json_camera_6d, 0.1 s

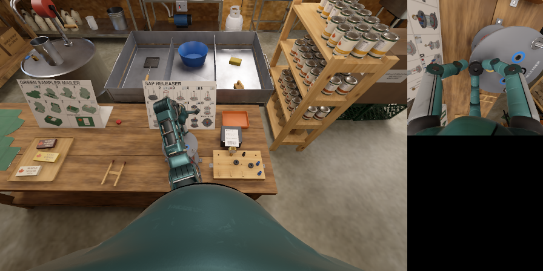R -117 -29 844, 0 54 84, -34 79 -51, 30, tips 0 -25 152, 21 12 152, -19 11 152. Base. Head 1 57. Camera 900, 0 -54 -84
{"arm": {"position": [-0.117, -0.029, 0.844], "rotation": [0.940, 0.283, -0.188, -0.340, 0.789, -0.511], "gripper": 0.030, "thumb": [0.000, -0.025, 0.152], "index": [0.021, 0.012, 0.152], "middle": [-0.019, 0.011, 0.152]}, "base": [0.000, 0.000, 0.000], "head": [0.025, 1.001]}

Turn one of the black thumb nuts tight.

{"arm": {"position": [-0.116, -0.028, 0.844], "rotation": [1.000, -0.012, 0.001, 0.011, 0.841, -0.540], "gripper": 0.027, "thumb": [0.000, -0.025, 0.152], "index": [0.018, 0.010, 0.151], "middle": [-0.016, 0.009, 0.151]}, "base": [0.000, 0.000, 0.000], "head": [0.026, 1.001]}
